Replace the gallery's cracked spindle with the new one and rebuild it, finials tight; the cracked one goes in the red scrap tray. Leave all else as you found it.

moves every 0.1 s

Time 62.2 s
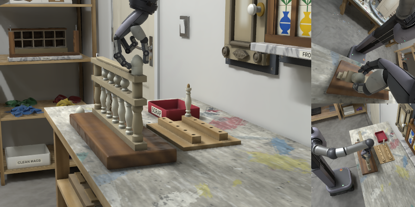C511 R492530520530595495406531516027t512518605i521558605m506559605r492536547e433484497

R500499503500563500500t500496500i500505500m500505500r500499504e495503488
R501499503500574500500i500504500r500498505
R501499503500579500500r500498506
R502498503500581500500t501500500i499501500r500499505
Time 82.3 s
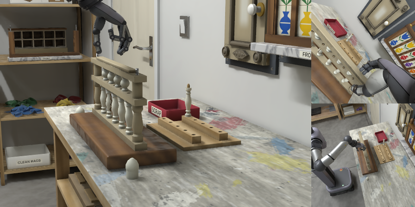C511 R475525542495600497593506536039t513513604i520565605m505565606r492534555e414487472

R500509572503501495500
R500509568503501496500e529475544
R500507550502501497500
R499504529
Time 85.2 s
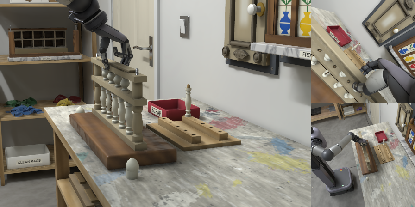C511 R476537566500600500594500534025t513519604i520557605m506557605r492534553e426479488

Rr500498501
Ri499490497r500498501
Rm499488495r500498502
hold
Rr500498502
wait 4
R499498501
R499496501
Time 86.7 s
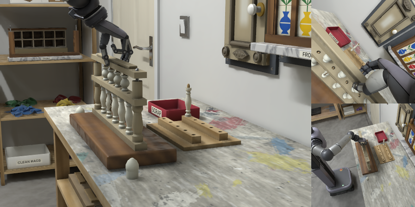C511 R476534566500600500594500534024t513519605i520556605m506556605r492529556e425478488

R498477501
R499475501
R499480501
hold
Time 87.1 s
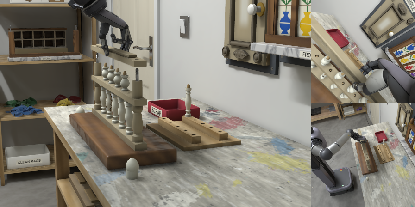C511 R476528566500600500594500534024t513519605i520556605m506556605r492529556e424476488

hold
hold
hold
R488498498
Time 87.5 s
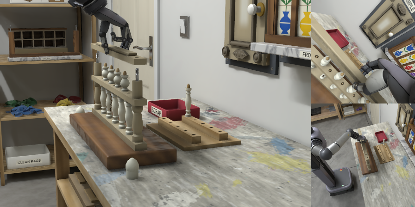C511 R476527566500600500594500534024t513519605i520556605m506556605r492529556e424476488

R476498495e493506486
R460499488
R450504484
R454521485
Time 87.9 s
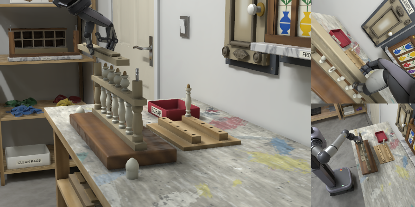C511 R464528562500600500594500534024t513519605i520556605m506556605r492529556e421478482

R465540489
R480555495
R491563499
R497566501e514520506
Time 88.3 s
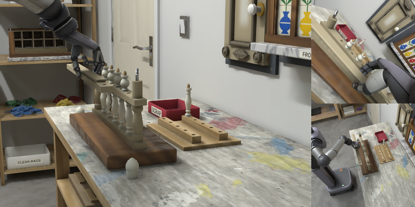C511 R458545560500600500594500534024t513519605i520556605m506556605r492529556e420484479

R498566501e516521509
R500562501
R502556501
R504549502
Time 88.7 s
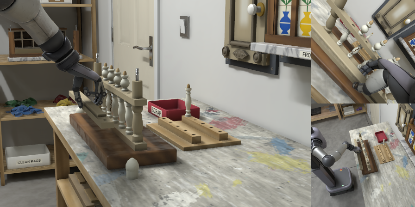C511 R458564560500600500594500534024t513519605i520557605m506556605r492529556e425490482

R505543503
R504533503
R501525502
R500516501
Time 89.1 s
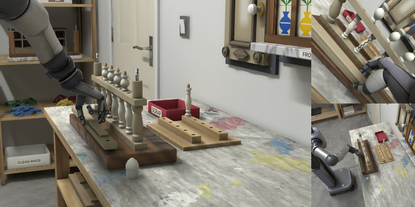C511 R460575561500600500594500534024t513519605i520557605m506556605r492529556e429494486

R499511501
R499506501
hold
hold
hold
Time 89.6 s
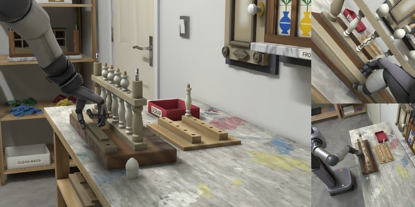C511 R460577561500600501594500534025t513519604i520556605m505556605r492529557e430495487

Rt501517495i499493498m499491497r500499502
Rt500506499i500498499m500497499r500500501
Rt500499500i500501500m500501500r500500499
Rt500498500i500502500m500502500
Rt500497500i500503500m500503500r500500499
Rt500497500i500504500m500504500
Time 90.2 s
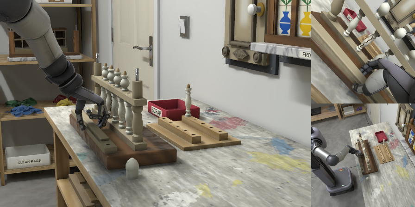C511 R460577561500600500594500534030t513516605i520559605m506559605r492529556e430495487

Rt500496500i500506500m500507500r500502500
Rt500498500m500505500r500503500
Rr500503500
Rr500503500
hold
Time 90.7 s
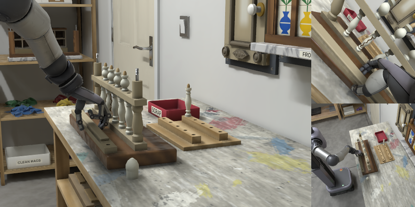C511 R460578561500600500594500534039t513513605i520565605m506565605r492533556e430495487

hold
R499497500
R499487500499500499500
R498474500497500499500
R493459500489499496500
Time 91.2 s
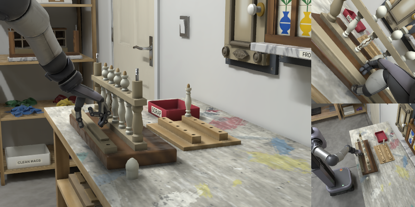C511 R460576560500600500594500534039t513513605i520565605m506565605r492534556e429494487

R488448499482499494500
R488439500483499494500
R492433500e487468498
R496430500e482474490
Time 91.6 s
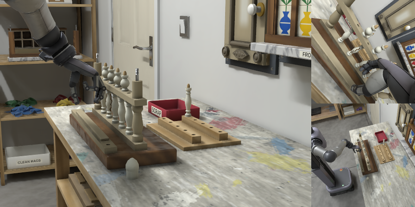C511 R457557560506598484594500535039t513513605i520565605m506565605r492534556e428483489

R501431500e482480489
R514442505499500500500
R530456512
R547476519
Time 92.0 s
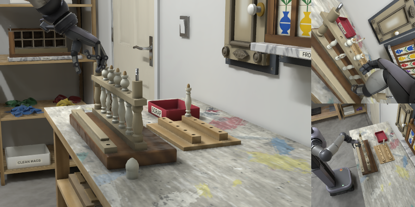C511 R460538560507598482594500535039t513513605i520565605m506565605r492534556e424477487

R555492522
R544500517
R526501510
hold
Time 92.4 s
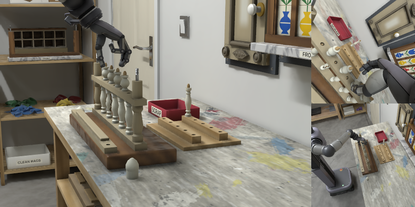C511 R475536566506598482594501535039t513513605i520565605m506565605r492534556e427475495

hold
hold
hold
R499514501
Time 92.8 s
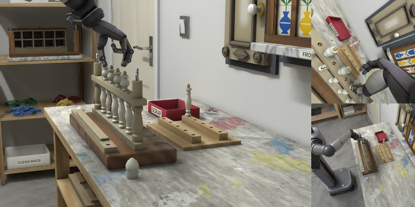C511 R475536566507598482594500535039t513513605i520565605m506565605r492534556e428475495

R499527501e507512502
R499535501
R500534501
R500529501
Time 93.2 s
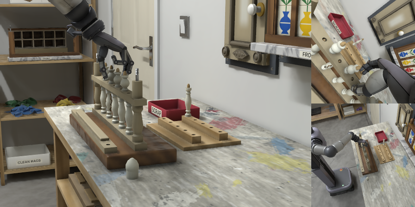C511 R476545566507598482594500535039t513513605i520565605m506565605r492534556e430478496

R499525501
R498516501
hold
R499503500
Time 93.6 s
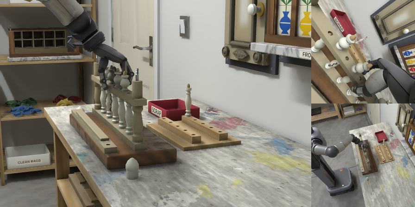C511 R476551566507598482594500535039t513513605i520565605m506565605r492534556e431480498

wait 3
R499499501
hold
Rt500506500i500496500m500495500
hold
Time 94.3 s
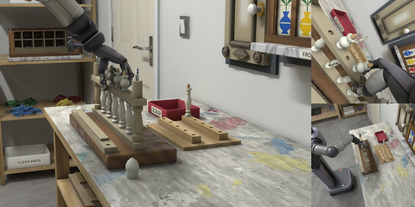C511 R476552566507598482594500535037t513514605i520564605m506564605r492534556e431480498

Ri500496500m500495500
Rt500505500i500496500m500495500
Rt500499500i500496500m500495500
Ri500496500m499500500
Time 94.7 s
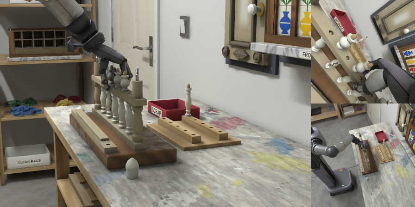C511 R476551566507598482594500535028t513518605i520559605m506558606r492534556e431480498

R499500501t500505499i499499500m499498499r500500499
Rt501516497i499497499m500494498r500500498
Rt502524493i499493498m500490496r500500497
Rt502524493i499490498m500489496
